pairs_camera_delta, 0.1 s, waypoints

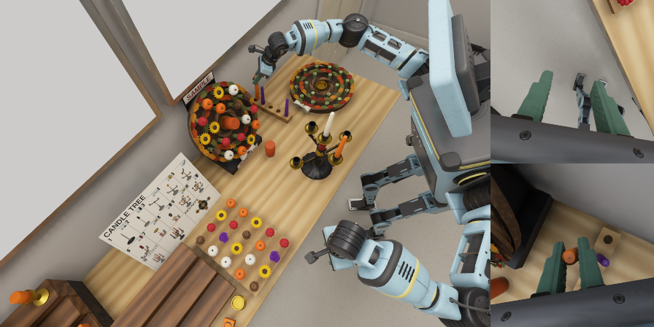R 48 -391 1184, -41 42 81, 1 -88 47, 15. L 263 276 780, 10 46 88, -13 -87 47, 44. Base. Camera 1113, -11 -46 -88

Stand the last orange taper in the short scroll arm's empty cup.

R: position x=+51 y=+41 z=-94 rotation rx=-3.3 ry=-13.9 rz=-25.8 grip=-14 | L: position x=+0 y=+0 z=+0 | base forward=+0 left=+0 turn_left=+0.0
